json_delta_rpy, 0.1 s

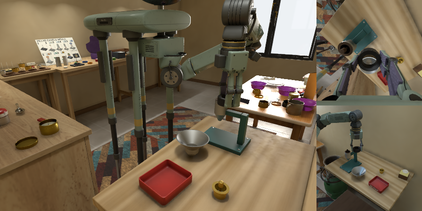R 594 -208 195, -1 0 -100, 76 -65 -1, 54. Camera 814 -797 417, -60 70 -38, 76 65 -2

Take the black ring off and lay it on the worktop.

{"arm": {"position": {"x": 8.5, "y": -12.2, "z": -19.2}, "rotation": {"roll": 0.1, "pitch": 0.0, "yaw": -4.0}, "grip": 0.37}}
